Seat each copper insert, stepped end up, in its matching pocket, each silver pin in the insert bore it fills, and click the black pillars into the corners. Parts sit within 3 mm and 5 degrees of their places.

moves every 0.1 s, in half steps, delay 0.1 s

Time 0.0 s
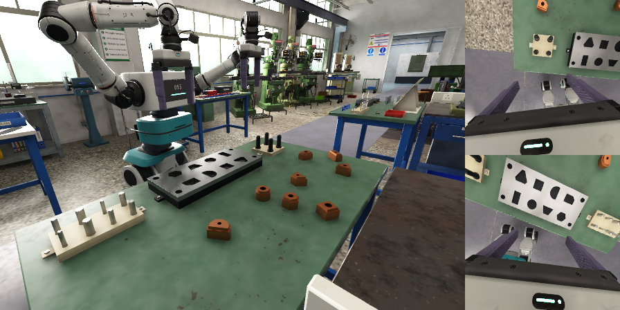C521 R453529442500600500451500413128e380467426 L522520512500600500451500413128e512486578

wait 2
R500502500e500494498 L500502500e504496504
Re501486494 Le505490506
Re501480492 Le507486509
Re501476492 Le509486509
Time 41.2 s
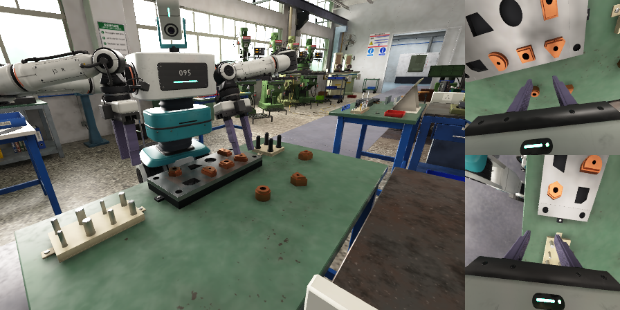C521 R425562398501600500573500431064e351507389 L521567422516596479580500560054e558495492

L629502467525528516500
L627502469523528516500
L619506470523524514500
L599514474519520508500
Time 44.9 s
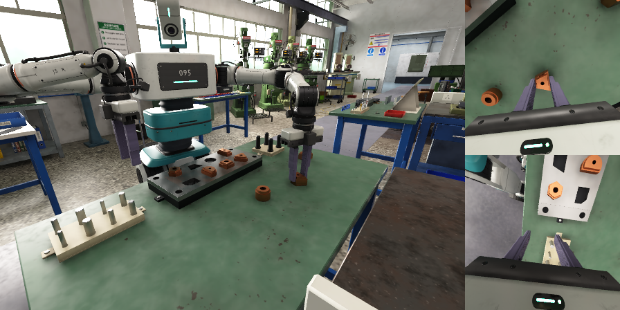C521 R425562397500600500573500431064e351507389 L554585414500600500592500539036e556508488

L453420508500516500500e503452506
L425414514500528500500
L398436519500538500500
L384466522502544500500
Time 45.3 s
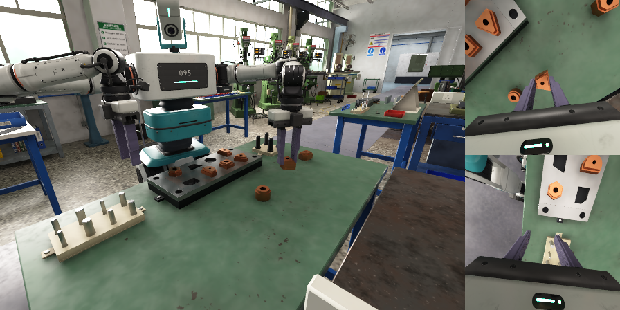C521 R425562397500600500573500431064e351507389 L539570416501600499598500520036e557499489

L378486524502544502500
L376496523502544502500
L376498523500546502500
L376498523500546502500
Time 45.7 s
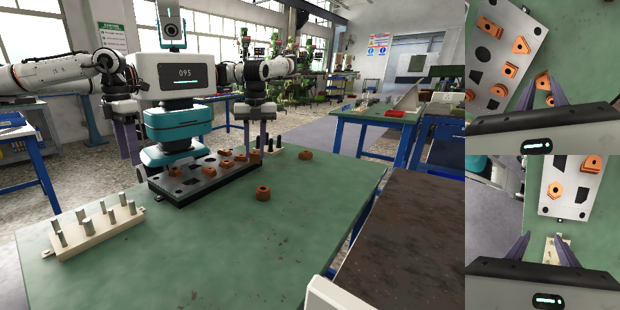C521 R425562397500600500573500431064e351507389 L508569423500600500598500481036e554498484

L378498524500544500500
L378498522500544500500
L378498522502544502500
L381500524502544502500
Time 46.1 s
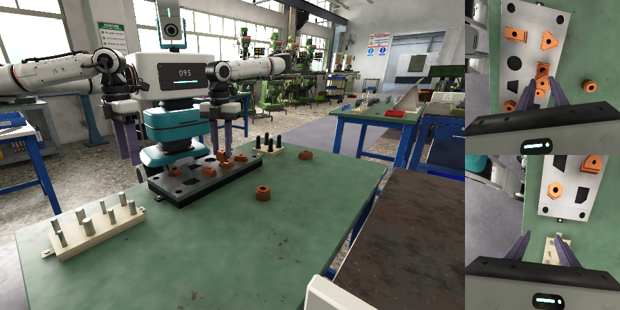C521 R425562397500600500573500431064e351507389 L481569428500600500586500449036e544497472

L390500523500542502500
L412504516500532502500
L447510509500518500500
L478516504500508500500
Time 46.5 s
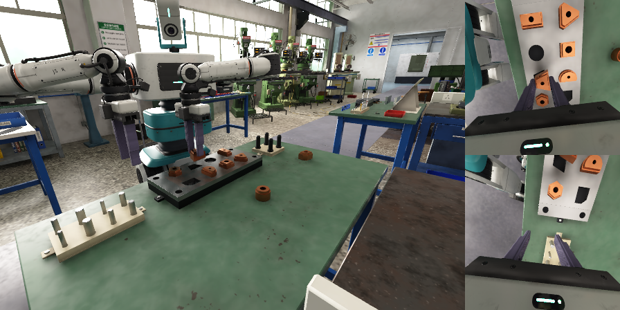C521 R425562397500600500573500431064e351507389 L465571431501600500574500433036e533498463

L494516501
L500514500
L500508500
L500502500
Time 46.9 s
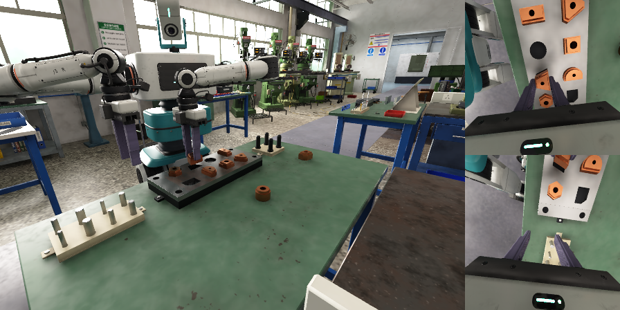C521 R425562397500600500573500431064e351507389 L464574432500600500573500432036e532500462

L500500500
hold
hold
hold
L500508500
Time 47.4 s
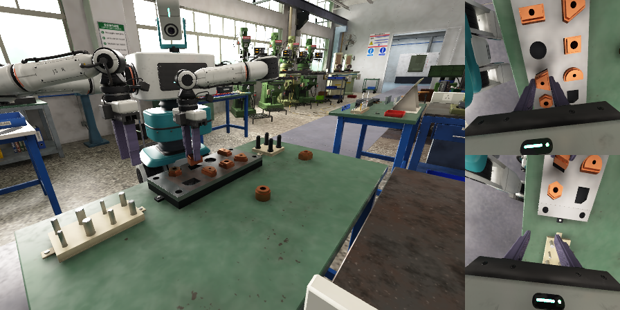C521 R425562397500600500573500431064e351507389 L464574432500600500573500432036e532500462

L500518498
L498520498
L498518500
L500516500
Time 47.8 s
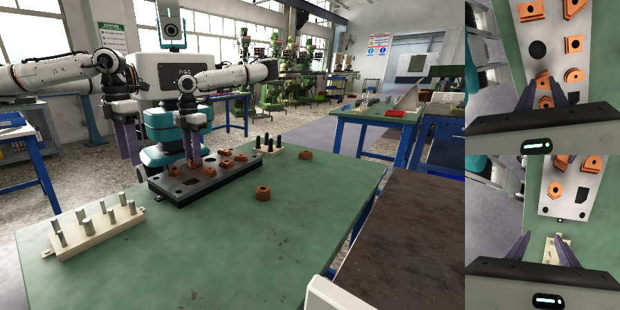C521 R425562397500600500573500431064e351507389 L464579431500600500573500432036e532503462

L500512500498500502500
L500508500
L500504502500500500500
L500502500
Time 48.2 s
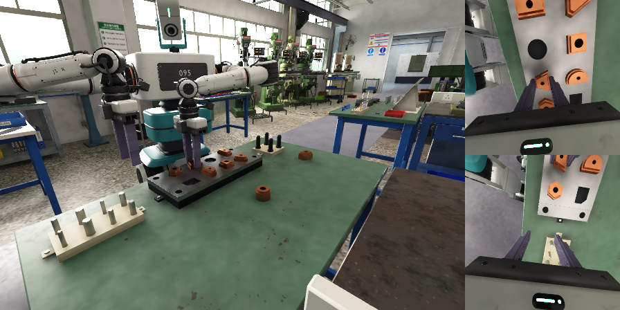C521 R425562397500600500573500431064e351507389 L464581431500600499573500432036e532504462

hold
hold
L500498500
hold
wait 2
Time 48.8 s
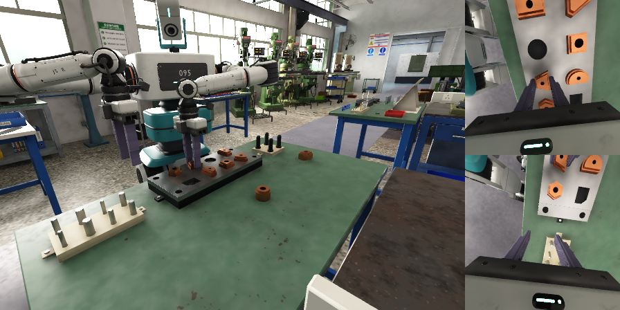C521 R425562397500600500573500431064e351507389 L464581431500600500573500432036e532504462

L500500500500500500518
hold
hold
hold
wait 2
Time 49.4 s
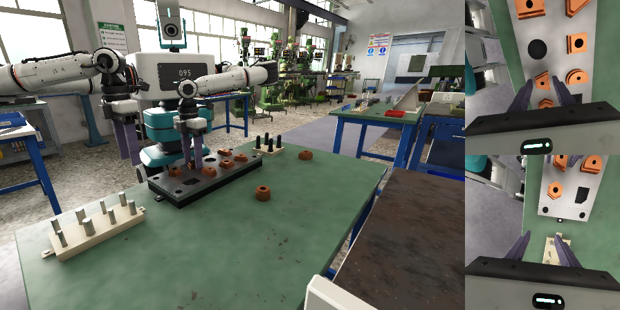C521 R425562397500600500573500431064e351507389 L464581431500600500573500432054e532504462

L500494500
R500502502 L500480500
R504506502 L504468502
R516512499 L514466505
R540520497 L537472511500502500500
